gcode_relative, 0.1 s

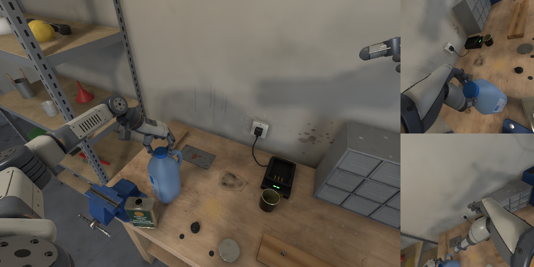R 463 -59 672, 36 78 -50, 86 -49 -14, 96, tips 15 -12 123, 21 106 124, 4 106 125, -13 107 122, -28 104 102. L 468 382 257, -1 0 -100, -73 69 1, 37, tips 18 -20 124, 25 -73 126, 6 -71 125, -10 -43 56, -22 -42 51. Camera 114 39 761, 66 35 -67, 47 -89 0

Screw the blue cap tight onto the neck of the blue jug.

T1 G91 G1 X0.0 Y0.1 Z0.0
T2 G91 G1 X0.1 Y-0.4 Z-0.7 A-0.1 B0.4 C7.0 S22.0
